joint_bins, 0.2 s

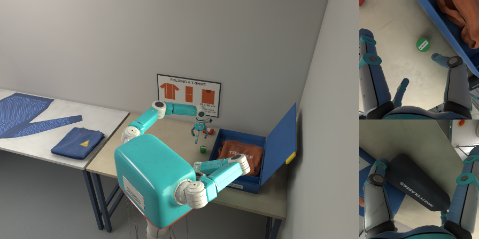R joints 89 19 -109 109 50 -56 5, 362 8 34, 31 19 -93, -52 85 0, 126, tips 0 -78 120, 100 0 104, 0 84 117, -100 0 104. L joints 83 45 -84 64 -84 79 -24, 583 263 153, 0 0 -100, 52 -85 0, 69, tips 0 41 123, 96 0 108, 0 -42 123, -96 0 108. Torso joints 483. Base. Camera -570 -904 1456, 52 63 -58, 77 -64 -1

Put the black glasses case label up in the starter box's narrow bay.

130 129 129 130 129 127 128 255 128 128 128 126 128 132 128 128 128 130 128 132 128 128 128 128 128 128 128 141 128 128 128 128 128 128 128 128 128 128 128 128 128 128 128 128
